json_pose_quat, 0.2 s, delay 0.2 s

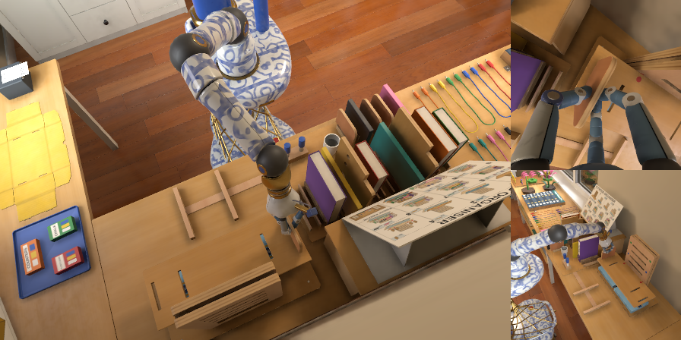R 695 -95 191, 39 -1 -92, 3 -100 3, 4, tips 0 -14 145, 5 5 143, -7 4 143. Base. Camera 929 -209 1129, -42 9 -90, 39 92 -9
{"arm": {"position": [0.695, -0.095, 0.191], "rotation": [0.010, 0.980, 0.016, 0.200], "gripper": 0.004, "thumb": [0.000, -0.014, 0.145], "index": [0.005, 0.005, 0.143], "middle": [-0.007, 0.004, 0.143]}, "base": [0.000, 0.000, 0.000]}

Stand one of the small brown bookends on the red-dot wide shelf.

{"arm": {"position": [0.694, -0.096, 0.189], "rotation": [0.015, 0.980, 0.017, 0.196], "gripper": 0.000, "thumb": [0.000, -0.015, 0.145], "index": [0.006, 0.005, 0.143], "middle": [-0.008, 0.004, 0.143]}}
